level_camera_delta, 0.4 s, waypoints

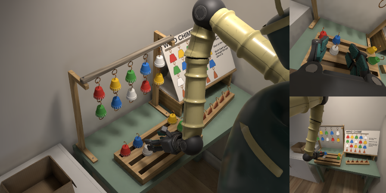R 53 1246 1148, -55 57 60, 74 0 68, 62. Camera 1403, 0 66 75, 100 -1 0

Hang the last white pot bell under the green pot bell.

R464579538500500500500
